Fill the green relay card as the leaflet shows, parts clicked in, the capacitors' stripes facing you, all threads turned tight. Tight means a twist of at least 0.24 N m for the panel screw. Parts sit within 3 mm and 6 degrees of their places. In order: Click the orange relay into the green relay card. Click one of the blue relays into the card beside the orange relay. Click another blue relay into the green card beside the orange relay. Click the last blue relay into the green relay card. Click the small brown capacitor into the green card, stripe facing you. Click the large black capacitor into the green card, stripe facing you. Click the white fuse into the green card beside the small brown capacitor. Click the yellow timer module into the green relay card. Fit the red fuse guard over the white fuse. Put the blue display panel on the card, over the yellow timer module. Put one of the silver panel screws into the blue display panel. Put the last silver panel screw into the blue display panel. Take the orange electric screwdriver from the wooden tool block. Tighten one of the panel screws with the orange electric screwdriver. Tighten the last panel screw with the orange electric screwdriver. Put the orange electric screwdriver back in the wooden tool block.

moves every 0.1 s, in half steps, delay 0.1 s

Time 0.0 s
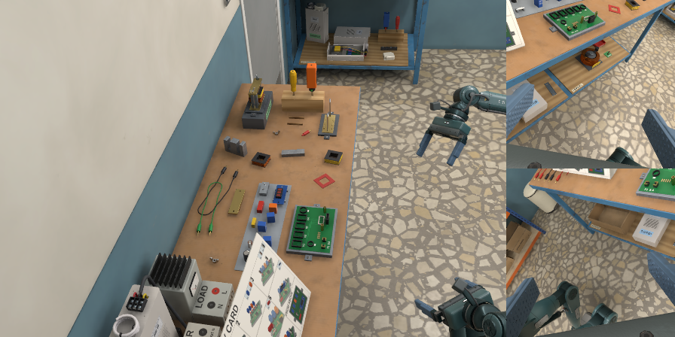C542 R612767538449562440449534579110e712753557 L588774427468555577591495542110e601801335

hold
B500499500
B501497500
B503494500
B505491499
B507488499
B508485499
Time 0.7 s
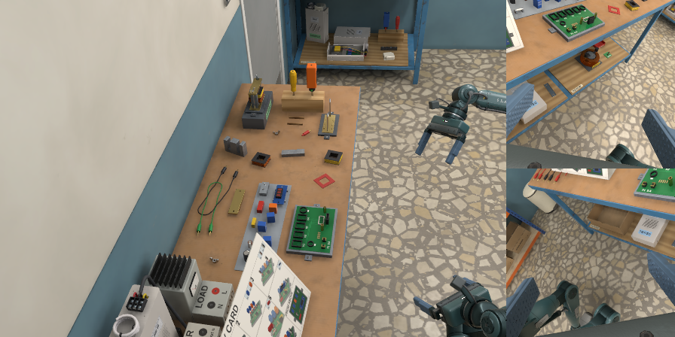C542 R612767540449562441449534579110e712753559 L587774429468555577591495542110e600801338

B509483499
B510480499
B512478499
B513475498
B514473498
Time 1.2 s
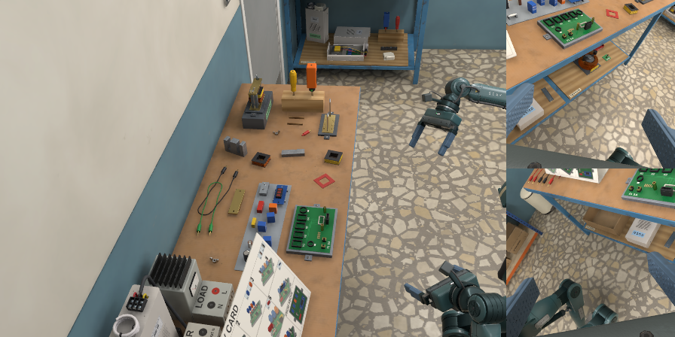C542 R609767551448562441449534579110e709753569 L584774440468555577591495542110e596801348

B515470498
B517468498
B518467498
B518465498
B518464498
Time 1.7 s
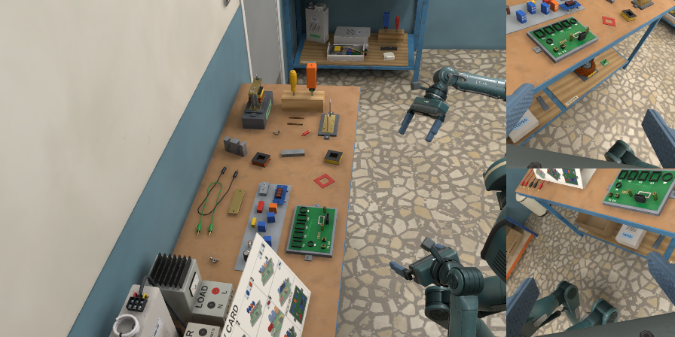C542 R604767569448562441450534580110e704753586 L578774458468555577591495541110e589801366

B520462498
B520462498
B520461498
B520461497
B521460497
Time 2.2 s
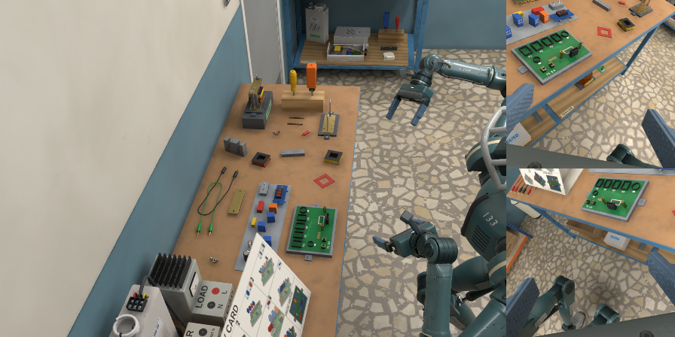C542 R597767591447562442451534580110e698753608 L571774481469555578591495540110e582801389

B521460498
B521460498
B521460497
B521460497
B520462498
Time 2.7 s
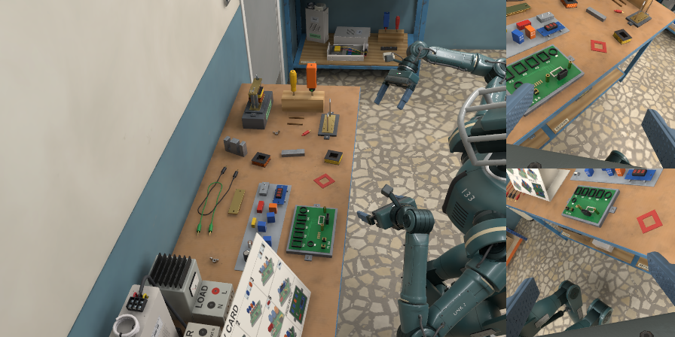C542 R591767615447562442451534581110e692753631 L563774505470555578592495539110e574801413

B519463498
B519464498
B518465498
B517467498
B516469498
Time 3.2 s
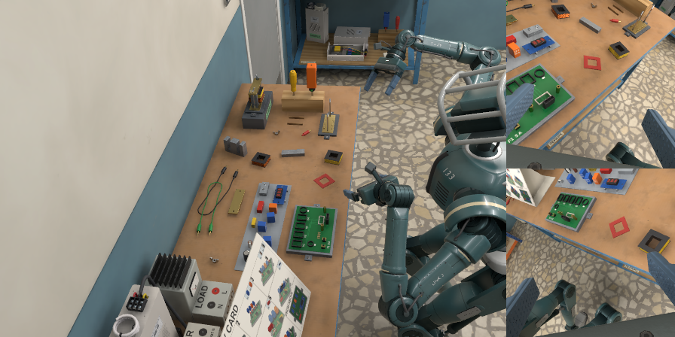C542 R586767637446562442452534581110e686753652 L557774527471555578592495538110e566801435

B515471498
B514473498
B513475499
B512478499
B511480499
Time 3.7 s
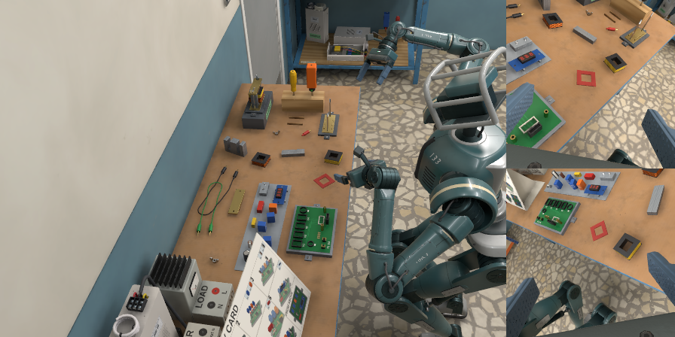C542 R582767654446562443453534581110e682753669 L552774545471555578592495538110e561801453

B509483499
B508486499
B506488499
B505491499
B503494500
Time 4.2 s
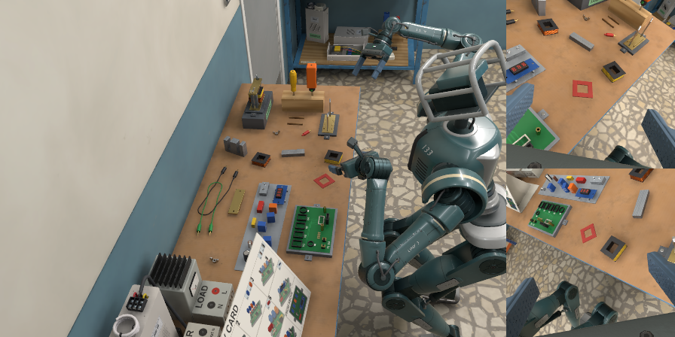C542 R579767664446562443453534581110e680753678 L549774554471555579593495538110e558801462

B501497500
hold
hold
hold
hold
hold
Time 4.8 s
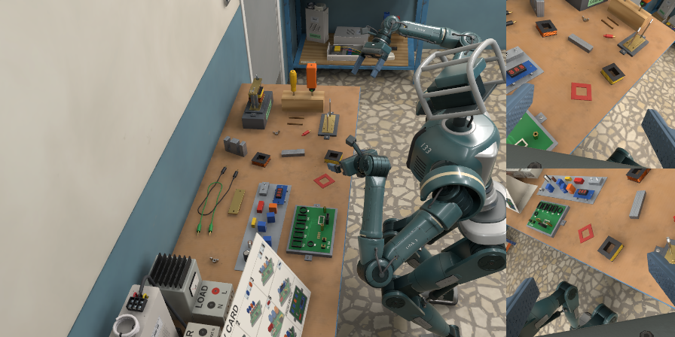C542 R579767666446562443453534582110e680753680 L549774556471555579593495537110e557801464

E503501
E516508
E534517
E542521
E533517
hold
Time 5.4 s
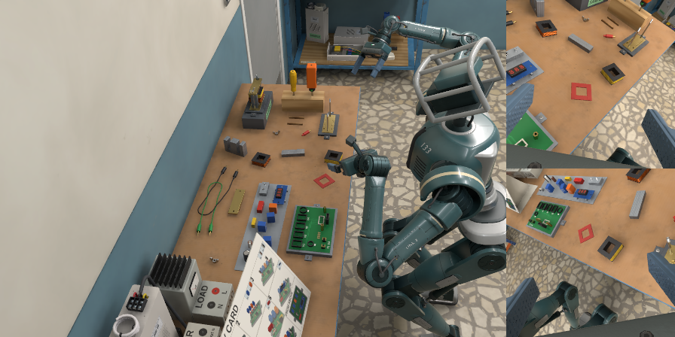C542 R579767666446562443453534582110e680753680 L549774556471555579593495537110e557801464

hold
hold
hold
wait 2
L479514503497492499494
L456528504495482496483
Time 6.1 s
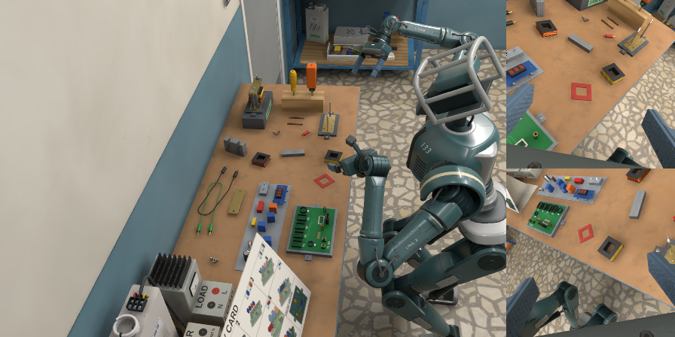C542 R579767666446562443453534582110e680753680 L549774556471555579593495537110e557801464

L438542508494474494500
L426548508493468495484
L420552509492466493500
L419552507492464493488
L419552507492464493500
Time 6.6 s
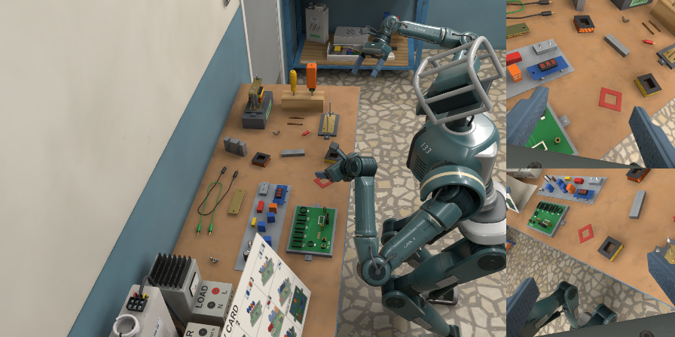C542 R579767666446562443453534582110e680753680 L532785558457561567581493559083e557804467

L419552507493464495488
L419552507493466495500
L421552506490466494488
L422552508490464494500
L422552508493464495488
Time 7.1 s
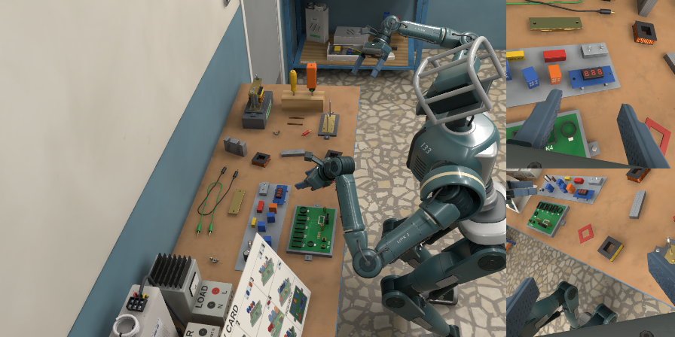C542 R579767666446562443453534582110e680753680 L510799560442568545557494582053e553806476

L421552506493464495500
L422550505492466493488
L425548506492466493500
L432548507493468495496
L452546505496478498500e491492533
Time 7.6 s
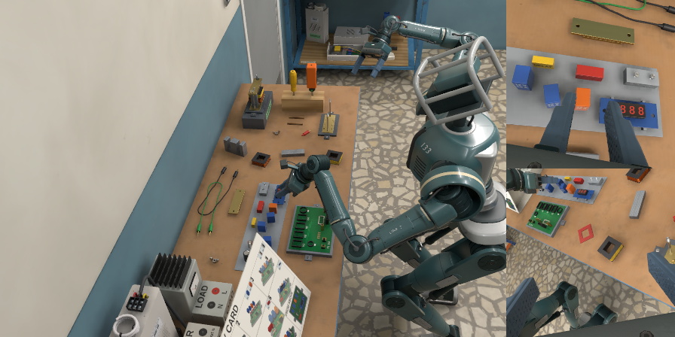C542 R579767666446562443453534582110e680753680 L489813562436575519527498596030e549806489

L474540503499488498500e496494509
L490522499e497494499
hold
L500500500
hold
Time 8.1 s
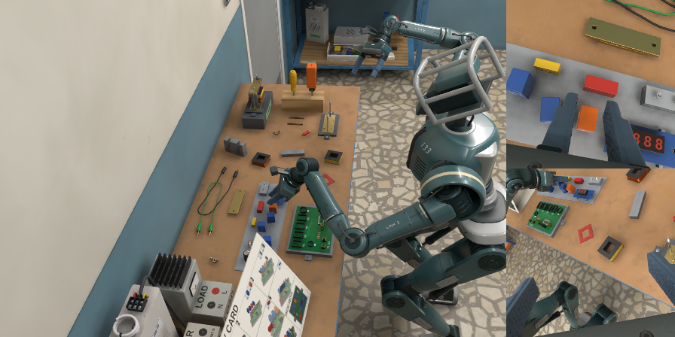C542 R579767666446562443453534582110e680753680 L482821563436576511516500599028e548805493

L500502500
L501514502
L502530503
L505540504
L504542502501500502500e505510493
L503538501e501498486
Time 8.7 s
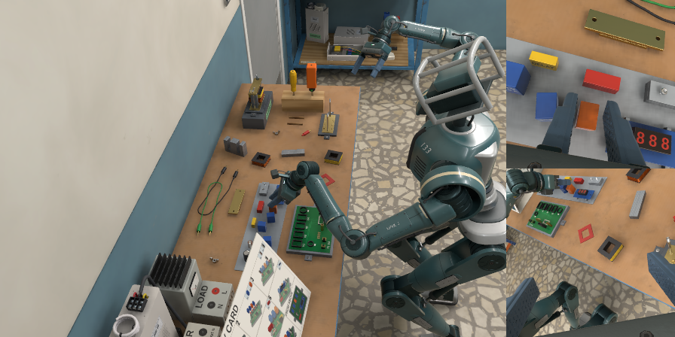C542 R579767666446562443453534582110e680753680 L482826563436576511516500599028e549808493

L503530501e501498490
L500518500
L500508500
hold
L500500500500500500472
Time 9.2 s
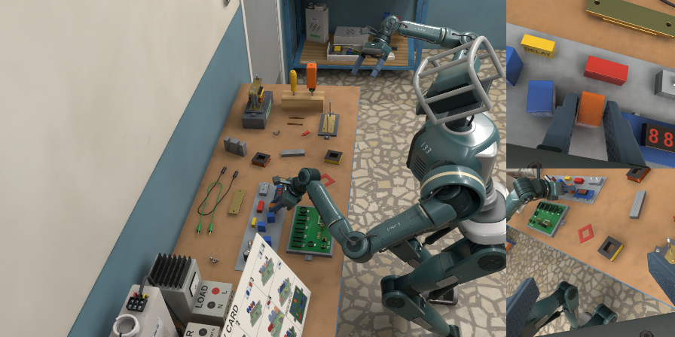C542 R579767666446562443453534582110e680753680 L482833564435576511516499599028e550808491

L500500500
hold
hold
L500496500
L500476500
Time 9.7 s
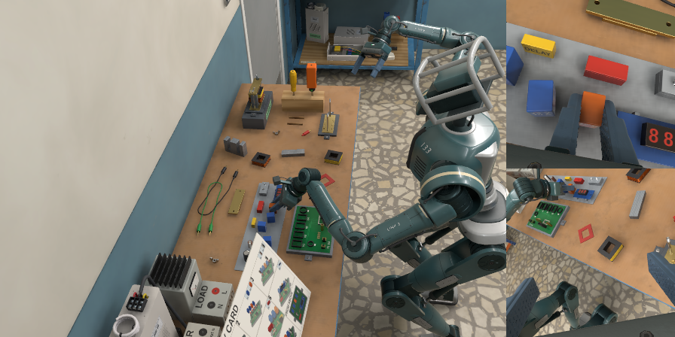C542 R579767666446562443453534582110e680753680 L483833564435576511516499599020e550808491

L504454495
L525446474
L548454452500502500500
L566466434500504500500
L574480428499504498500
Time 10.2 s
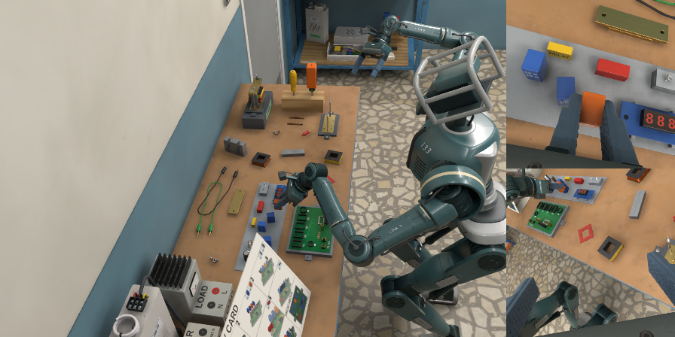C542 R579767666446562443453534582110e680753680 L490822557435575512518499598020e550805485

L574492428499504498500
L567500432499504498500
L546518455
L522534478
L508528493
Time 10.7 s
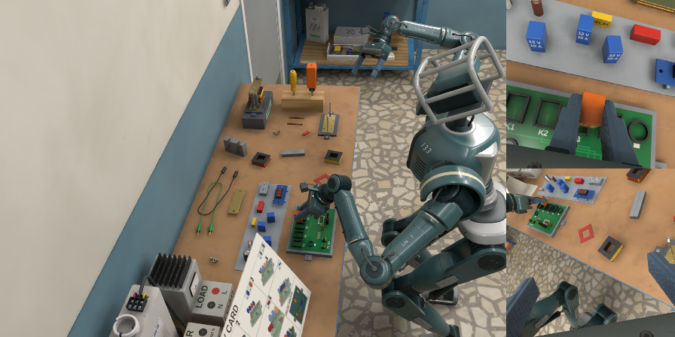C542 R579767666446562443453534581110e680753680 L506822541436576514520500598020e559805465

L503510498
hold
hold
L500506500
L499510498
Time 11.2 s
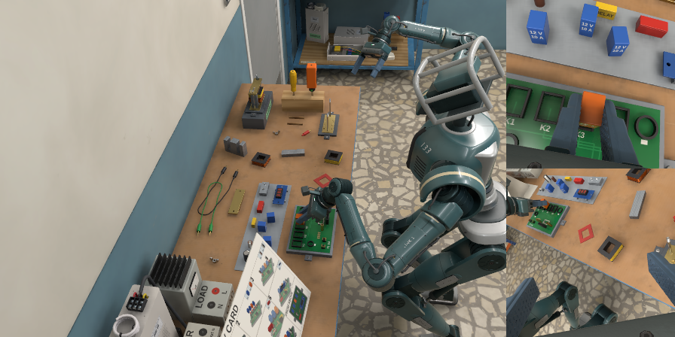C542 R579767666446562443453534582110e680753680 L506825540436576513520500598020e560806464

L499512498501500502500
L499510498
L499508498
L500506500
L500506500
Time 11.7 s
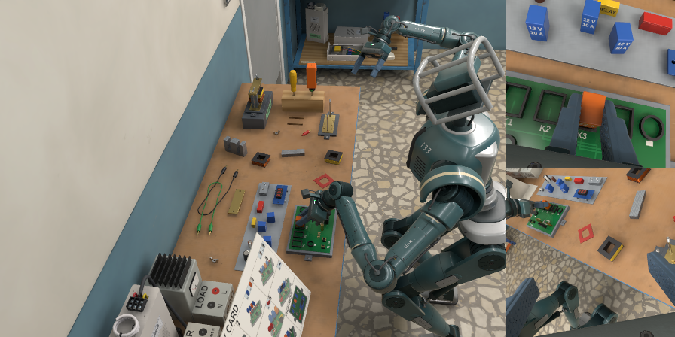C542 R579767666446562443453534582110e680753680 L506827540435575514520500598020e561807463

L500508500
L500514500
L498520501
L497526502
L496530500500502496500
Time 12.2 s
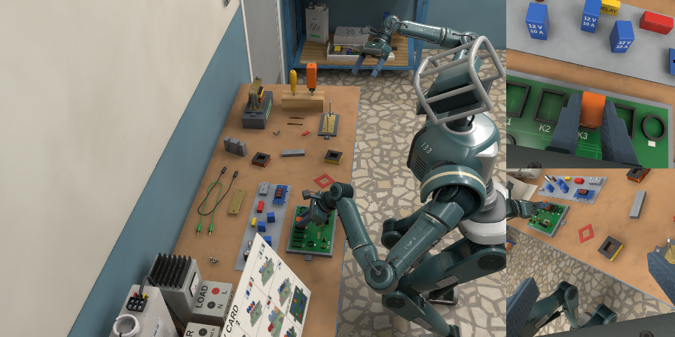C542 R579767666446562443453534582110e680753680 L506828540434574514520500598020e562808463

L496532500499502494500
hold
hold
L492540502499500494500
L489550502498500492500
L489552502
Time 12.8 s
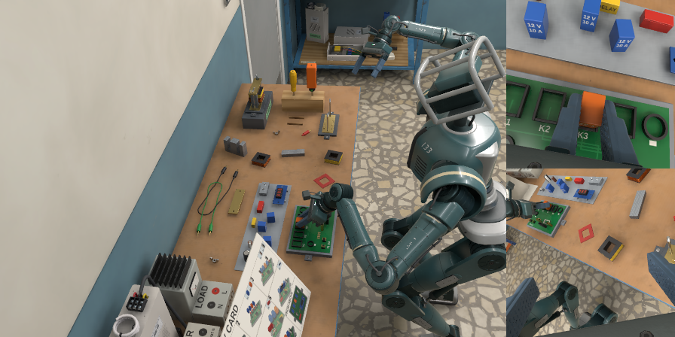C542 R579767666446562443453534582110e680753680 L506829540435574514521499598020e562808463

L489544502
L494534501500500496500
L496520500499500498500
L500508500
L503498501500500500500
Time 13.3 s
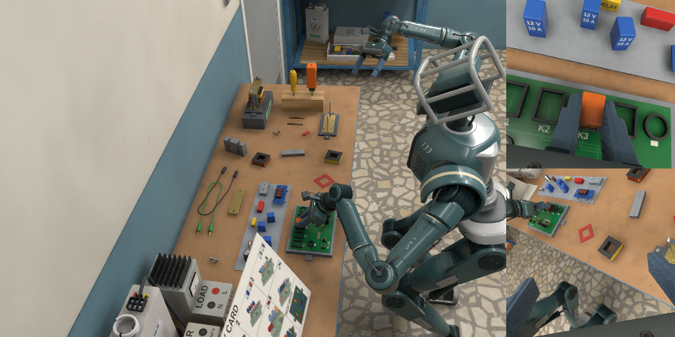C542 R579767666446562443453534582110e680753680 L506830540435575514521500598020e562809463

L503496501
hold
hold
L503494501
L503494501500500500510
hold
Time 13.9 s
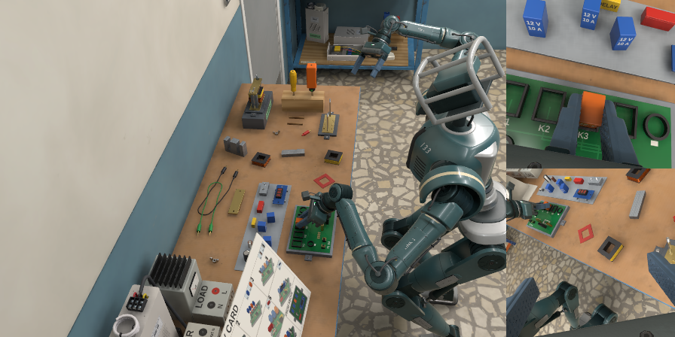C542 R579767666446562443453534582110e680753680 L506830540436575514521500598020e562808463

hold
hold
L499498498
L498480501
L493460504500498500500
L475450512500492500500
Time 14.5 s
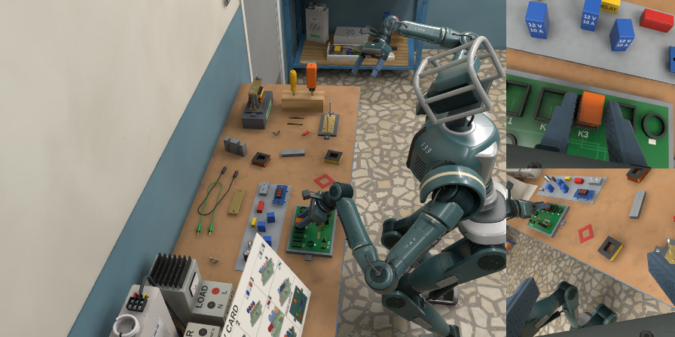C542 R579767666446562443453534582110e680753680 L506827540435575514521500598030e562808463

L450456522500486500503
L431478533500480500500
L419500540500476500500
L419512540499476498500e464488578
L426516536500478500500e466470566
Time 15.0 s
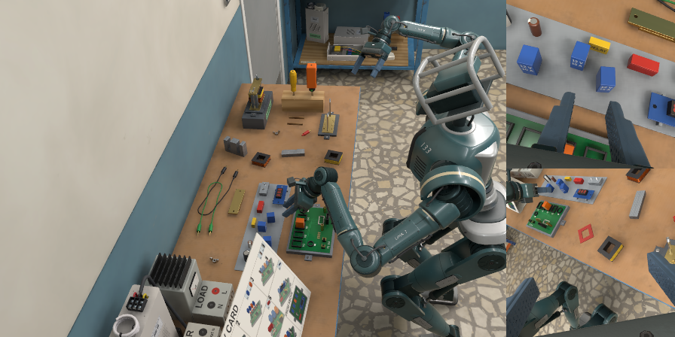C542 R579767666446562443453534582110e680753680 L492819547434575505507499600033e552805477

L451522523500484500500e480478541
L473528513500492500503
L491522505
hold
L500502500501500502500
